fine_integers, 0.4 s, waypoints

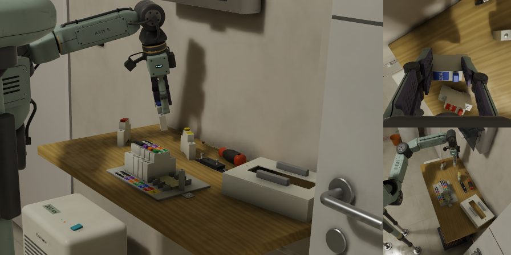R 829 18 104, 20 -7 -98, -75 -66 -11, 43. Base. Camera -564 -897 543, 82 49 -29, 52 -85 3
82862,1820,10397,-28222,12921,-3373,4255,0,0,0

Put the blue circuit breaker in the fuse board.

77818,-1926,14904,-26451,15581,-4107,3191,-16,8,-3
